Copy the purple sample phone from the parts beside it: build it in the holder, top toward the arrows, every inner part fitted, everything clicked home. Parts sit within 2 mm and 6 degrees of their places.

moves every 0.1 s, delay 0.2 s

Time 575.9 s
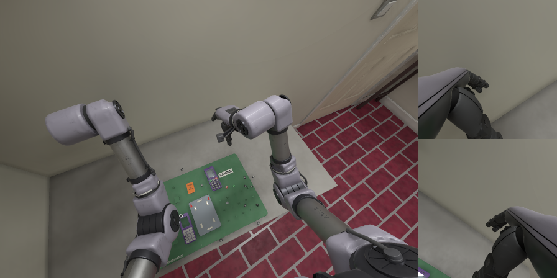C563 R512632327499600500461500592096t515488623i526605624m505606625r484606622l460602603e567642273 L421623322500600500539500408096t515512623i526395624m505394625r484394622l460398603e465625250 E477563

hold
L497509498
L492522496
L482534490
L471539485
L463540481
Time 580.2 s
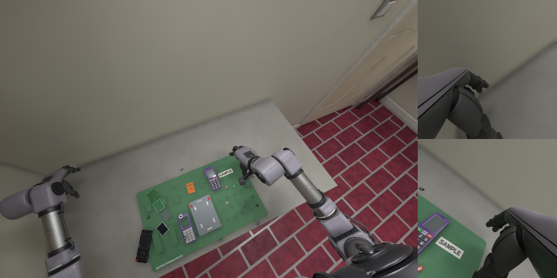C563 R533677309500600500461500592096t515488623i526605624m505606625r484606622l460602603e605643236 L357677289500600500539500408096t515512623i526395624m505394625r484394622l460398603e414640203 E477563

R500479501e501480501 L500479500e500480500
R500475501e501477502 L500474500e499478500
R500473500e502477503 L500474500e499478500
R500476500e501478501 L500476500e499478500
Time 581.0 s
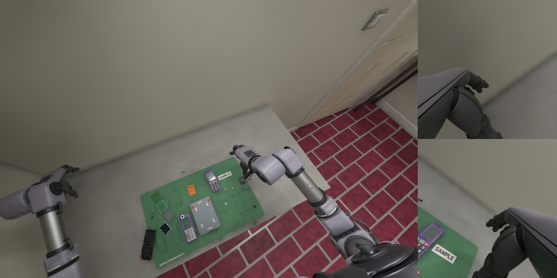C563 R535678310500600500461500592096t515488623i526605624m505606625r484606622l460602603e607644238 L359678289500600500540500408096t515512623i526395624m505394625r484394622l460398603e416640203 E477563

L500501500
hold
hold
B500498500
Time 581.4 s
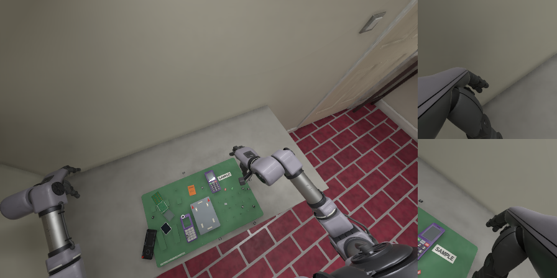C562 R534676310500600500460500592096t515488623i526605624m505606625r484606622l460602603e607642238 L358676288500600500540500408096t515512623i526395624m505394625r484394622l460398603e416638203 E477563

B500491500
B499480500
B499468500
B498458501
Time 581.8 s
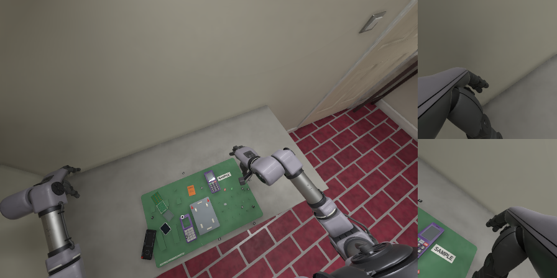C563 R533678311500600500461500592096t515488623i526605624m505606625r484606622l460602603e605643238 L357678290500600500539500408096t515512623i526395624m505394625r484394622l460398603e414640204 E477563

B498449501
B498443501
B498438501
B498434501
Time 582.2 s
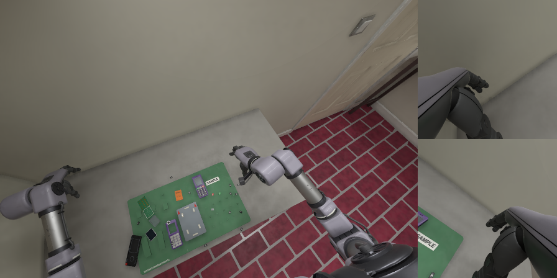C563 R538677310500600500461500592096t515488623i526605624m505606625r484606622l460602603e611642238 L362677289500600500540500408096t515512623i526395624m505394625r484394622l460398603e420639203 E477563

B497432501
B497433500
B497436500
B498440501
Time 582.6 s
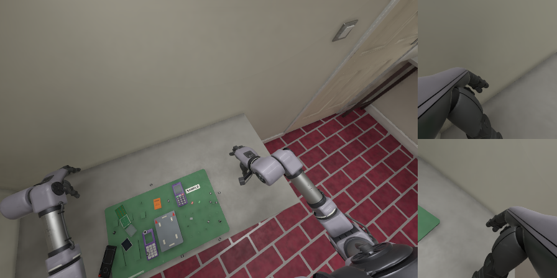C562 R539678311500600500462500592096t515488623i526605624m505606625r484606622l460602603e610644237 L363678292500600500538500408096t515512623i526395624m505394625r484394622l460398603e419640205 E477563

B498447501
B499454501
B499464500
B499474500
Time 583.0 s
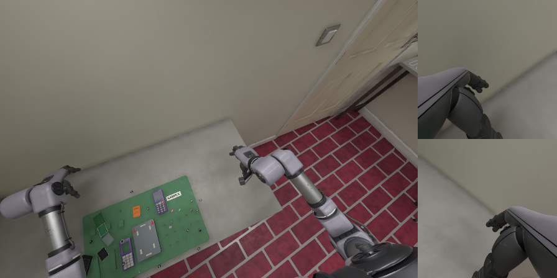C563 R537676310500600500461500592096t515488623i526605624m505606625r484606622l460602603e608642237 L361677290500600500539500408096t515512623i526395624m505394625r484394622l460398603e418639204 E477563

B499485500
hold
hold
hold
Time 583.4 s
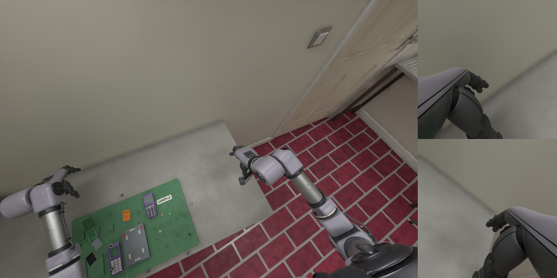C563 R537682308500600500462500592096t515488623i526605624m505606625r484606622l460602603e608647235 L361682289500600500539500408096t515512623i526395624m505394625r484394622l460398603e417644202 E477563

hold
hold
hold
hold
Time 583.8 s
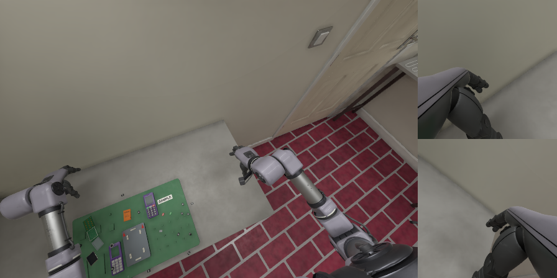C563 R536682308500600500462500592096t515488623i526605624m505606625r484606622l460602603e608647235 L360682289500600500539500408096t515512623i526395624m505394625r484394622l460398603e417644202 E477563

E512501
E536503
E568505
E601507
E628509
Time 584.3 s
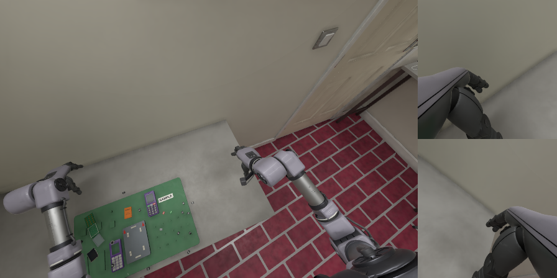C563 R538682307500600500464500593096t515488623i526605624m505606625r484606622l460602603e608647232 L362682292500600500536500407096t515512623i526395624m505394625r484394622l460398603e416644204 E479563

E644510
E648511
E640510
E621509
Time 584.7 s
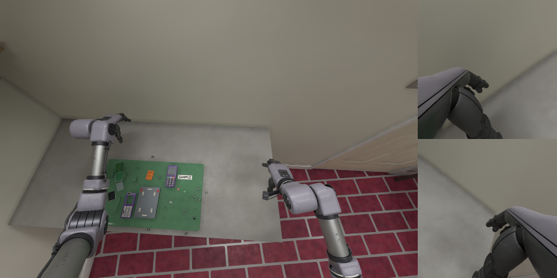C564 R563675288500600500505500600096t515488623i526605624m505606625r484606622l460602603e596641191 L396675347500600500495500400096t515512623i526395624m505394625r484394622l460398603e410637244 E512565

E592507
E557504
hold
hold
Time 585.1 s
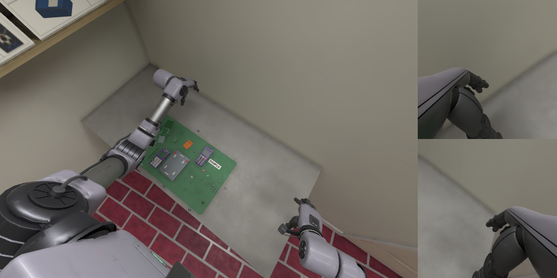C567 R582673247500600500559500581096t515488623i526605624m505606625r484606622l460602603e556639148 L474673387500600500441500419096t515512623i526395624m505394625r484394622l460398603e429635294 E541567

hold
hold
hold
hold
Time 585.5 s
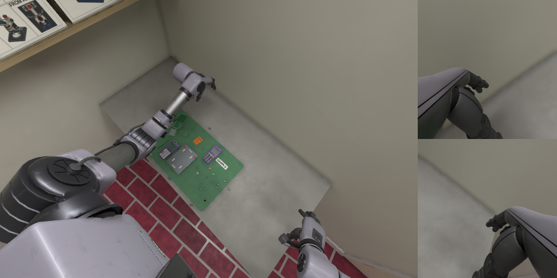C567 R582674236500600500570500572096t515488623i526605624m505606625r484606622l460602603e543639141 L495674390500600500430500428096t515512623i526395624m505394625r484394622l460398603e438636304 E545568

hold
Lm500505500r500501500
Lm500529496r502518501l501505503
Lm500554477r504548490l507532506
Li500501500m500553460r505563461l512559488
Lm500532455r503545449l511556462
Lm500511470r501519460l506531451
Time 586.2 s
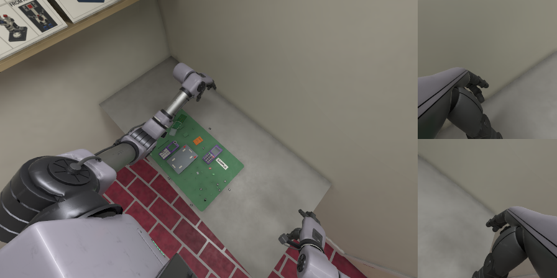C567 R582674235500600500570500571096t515488623i526605624m505606625r484606622l460602603e542639141 L496674390500600500430500428077t515512623i526395625m505445604r488442611l467431609e438636304 E545568

Lr500502479l501507468
Lr500500492l500501490
R501501500 L499501500t500499500i499505501r500500495l500500497
R506508498 L492509497499497500500t500496501i499509501
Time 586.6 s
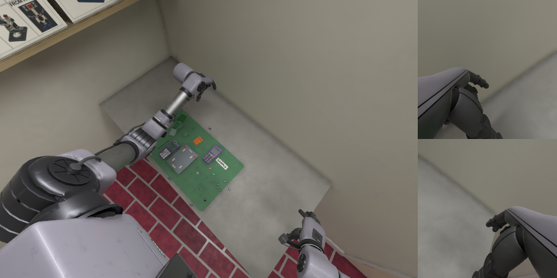C567 R582674235500600500570500571096t515488623i526605624m505606625r484606622l460602603e542639141 L496674390500600500430500428071t515512623i526396624m505456575r489460568l473463562e438636304 E545568

R513517497 L482517494499493500500t500492501i499511501
R522523494 L469522489498487500500t500490501i499511499
R530525492 L457522486497482501500t500489500i499511494
R534523491 L450521484497480501500t500490497i499511490
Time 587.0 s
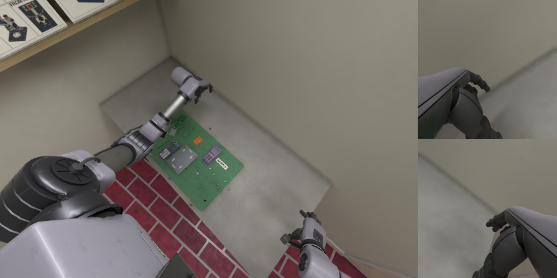C567 R587680234499600499570501572096t515488623i526605624m505606625r484606622l460602603e544639140 L488680388500600498438499422058t515505624i525408625m505456574r489460566l473463560e431638300 E545568

R532519491 L446520483497479500500t500489491i500505493
R526511493 L444519482496477500500t500489487i500504493
R520504495 L443518482496477499500t500495493i500503495
R512501497 L443518481496477499500t500496494
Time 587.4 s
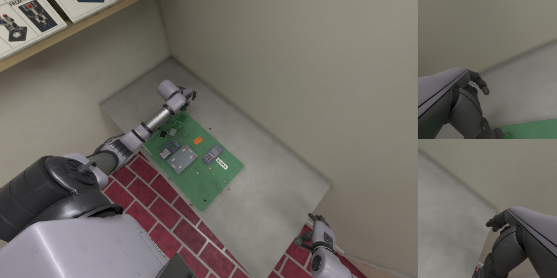C567 R600688231499600500570501572096t515488623i526605624m505606625r484606622l460602603e550636140 L466688380501600493465494406038t515490617i524418616m505456574r489460566l473463560e411638292 E545568

L444517482496478499500t500498500i500503499m500500499l500500499
L444517482497477499500t500500499i500500499m500500499
L443518482497477499500t500500498m500501500
L444518481497478498500t500500498m500500501
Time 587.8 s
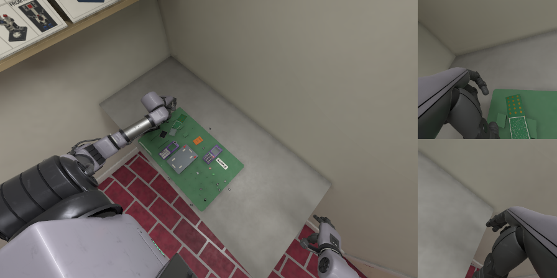C567 R604688230499600500570501571096t515488623i526605624m505606625r484606622l460602603e552635140 L442696372506599489498490401032t515486612i524422612m505456574r489460566l473463559e391630287 E545568

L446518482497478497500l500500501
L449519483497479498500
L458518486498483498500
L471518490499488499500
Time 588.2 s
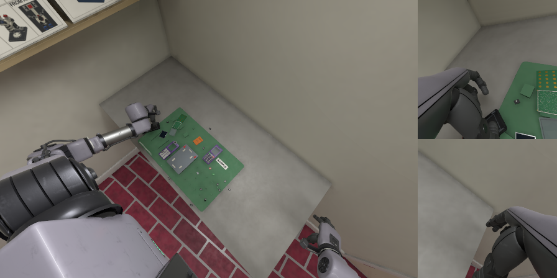C567 R603688230499600500570501571096t515488623i526605624m505606625r484606622l460602603e552635140 L419704364512598488529485406033t516486611i524421611m505456575r489460566l473463560e378619283 E545568

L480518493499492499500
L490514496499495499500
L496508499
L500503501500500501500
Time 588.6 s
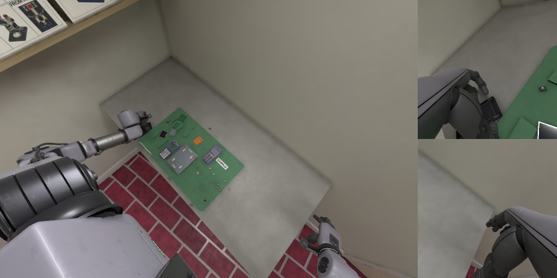C567 R604688230500600500570500571096t515488623i526605624m505606625r484606622l460602603e552635140 L410710361516598488541483410033t516486611i524421611m505456575r489460566l473463560e377619281 E545568

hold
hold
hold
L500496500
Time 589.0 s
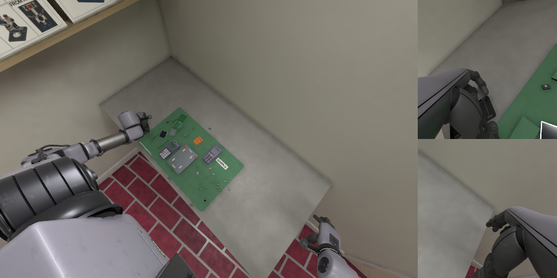C567 R604688230500600500570500571096t515488623i526605624m505606625r484606622l460602603e552635140 L410712361515598488541483411033t516486611i524421611m505456575r489460566l473463560e378621280 E545568

L499491500
L495485499501499501500
L489481498503498502500
L479485496505496504500
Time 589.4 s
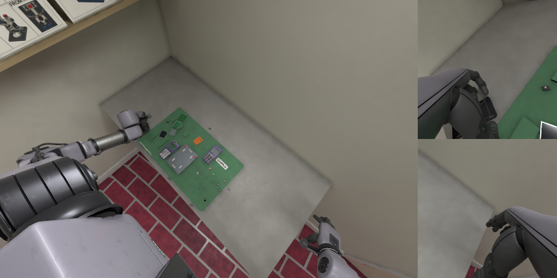C567 R604688230500600500570500571096t515488623i526605624m505606625r484606622l460602603e552635140 L409708361515598489542484411033t516486611i524421611m505456575r489460566l473463560e375617281 E545568

L470493495507495506500
L470505494507495506500
L475516495506495505500
L486521497504497503500
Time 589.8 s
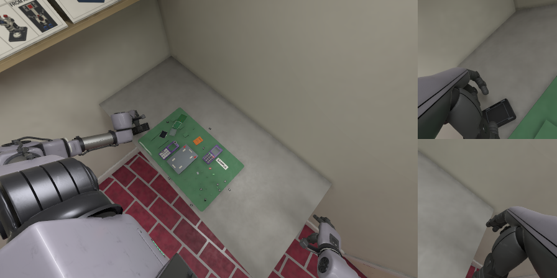C567 R603688230500600500570500571096t515488623i526605624m505606625r484606622l460602603e552635140 L398705359508600499548495413033t516486611i524421611m505456575r489460566l473463560e369609280 E545568

L494520499502499502500
L498514500
L500508500
hold
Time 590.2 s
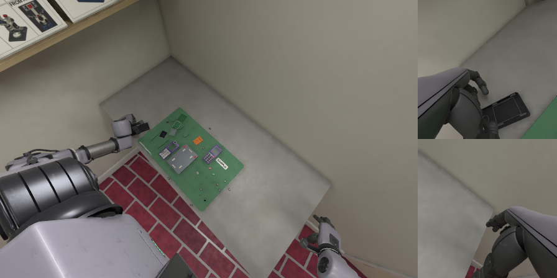C567 R604688230500600500570500571096t515488623i526605624m505606625r484606622l460602603e552635140 L394713359505600502551500414033t516486611i524421611m505456575r489460566l473463560e374618275 E545568

hold
hold
hold
L500508500
L500516500
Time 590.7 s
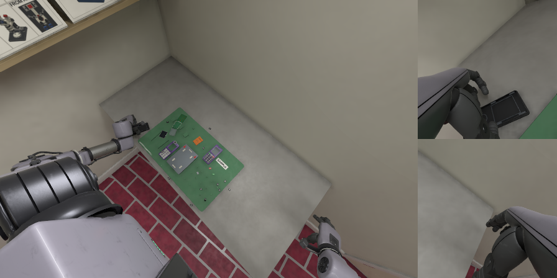C567 R603688230500600500570500571096t515488623i526605624m505606625r484606622l460602603e552635140 L394713359505600503551500414033t516486611i524421611m505456575r489460566l473463560e375619274 E545568

L501518499
L500513499
L499507500
hold
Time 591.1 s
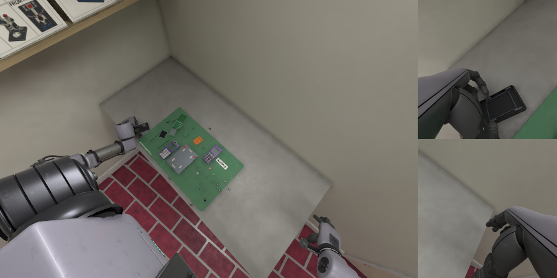C567 R604688230500600500570500571096t515488623i526605624m505606625r484606622l460602603e552635140 L394720359505600502551500414033t516486611i524421611m505456575r489460566l473463560e380625273 E545568

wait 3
Lt500498498i500502498
Lt500495498i500505498
hold
Lt500496499i500505500
Li500501500
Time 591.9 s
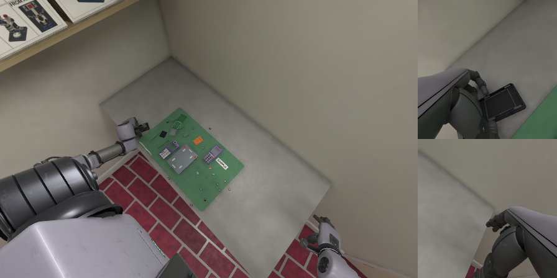C567 R604688230500600500570500571096t515488623i526605624m505606625r484606622l460602603e552635140 L394720359505600503551500414028t516483609i524424610m505456575r489460566l473463560e380626273 E545568

Lt500495499i500503499m500500498r500500499l500500499
Lt501492499i500506498m500500497r500500497l500500497
Lt501491498i500508497m500500497
Lm500500497r500500497
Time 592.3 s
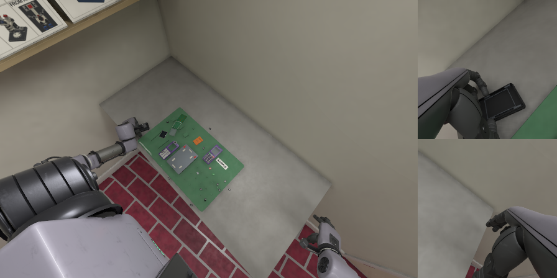C567 R604688230500600500570500571096t515488623i526605624m505606625r484606622l460602603e552635140 L394720359505600503551500414027t515482609i524425610m505456574r489460565l473463559e380626273 E545568

L500496500t501491498i499509497m500500497r500500497l500500498
L501490500m500500497l500500498
L505480497500501500500m500500497r500500497l500500498
L512473493500503500500m500500497r500499497l500500498
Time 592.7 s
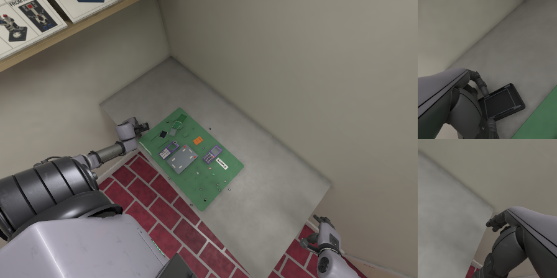C567 R604688230500600500570500571096t515488623i526605624m505606625r484606622l460602603e552635140 L394719359505600503551500414027t515482609i524425610m505456570r489460561l473463556e379624273 E545568

L524472484500509500500
L537475476500517500500m500500497r500499498l500499498
L546480471500525500500
L548486470499530500500m500500497r500499498l500499498
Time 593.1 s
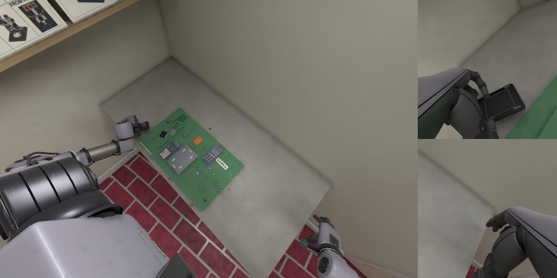C567 R603688230500600500570500571096t515488623i526605624m505606625r484606622l460602603e552635140 L401708354504600503543501409027t515482609i523425610m505456567r488459558l473463554e370615272 E545568

L545491471499534499500
L539495476500535499500
L535497479500536499500t502491498m500499499r500499499l500499499
L533498480499536499500
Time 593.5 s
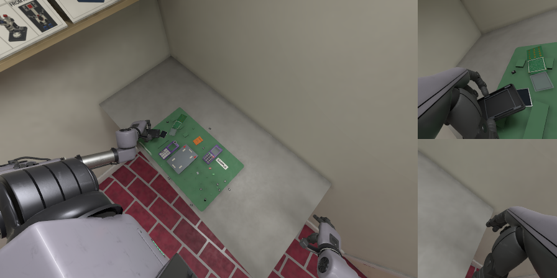C567 R604688230500600500570500571096t515488623i526605624m505606625r484606622l460602603e552635140 L420703342505600500500500400027t515482609i523425610m505456563r488458556l473462552e368613267 E545568

L530500481499535499500
L528500483500535499500
L527501484500536499500
L525501486500535500500
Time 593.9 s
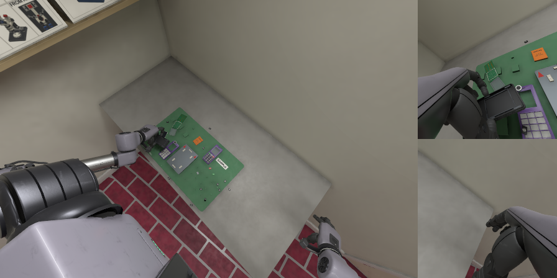C567 R603688230500600500570500571096t515488623i526605624m505606625r484606622l460602603e552635140 L434702333504600497450500413027t515482609i523425610m505455563r488457555l472461551e368613265 E545568

L523502487500535500500
L523503487500535500500
L522503487499535500500
L522503487499536500500
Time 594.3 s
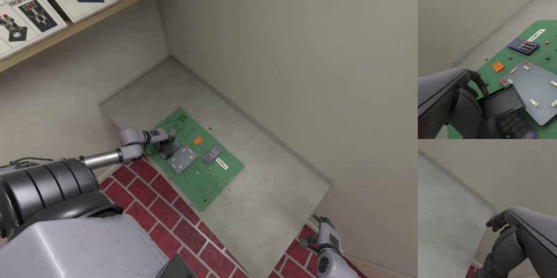C567 R604688230500600500570500571096t515488623i526605624m505606625r484606622l460602603e552635140 L444703327502600496414500449027t515482609i523425610m505455563r488457555l472461551e370614271 E545568

L521503488499535499500
L521504488499536499500
L520505489499535500500
L520506490499535500500
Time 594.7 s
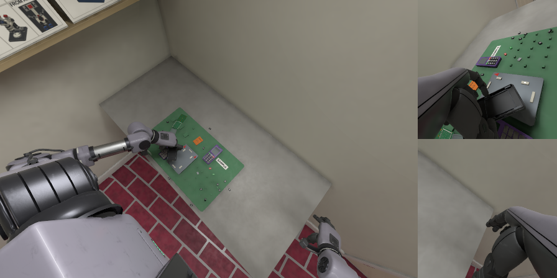C567 R604688230500600500570500571096t515488623i526605624m505606625r484606622l460602603e552635140 L453704321500600496400500498027t515482609i524425610m505455563r488457555l472461551e377621277 E545568

L518507490499532500500
L515508492499527500500
L511511494499521500500
L508514496500515500500
